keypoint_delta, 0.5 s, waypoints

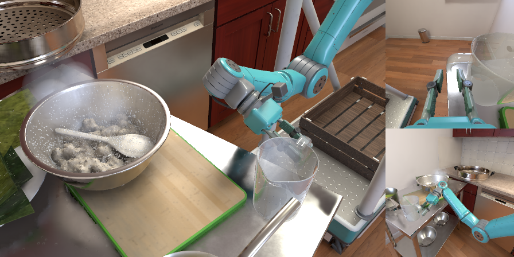R 245 613 606, 72 40 -57, -62 0 -79, 30. Camera 1580, 1 68 74, 100 -2 0

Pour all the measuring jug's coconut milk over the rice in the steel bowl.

R470491569475500459459500474
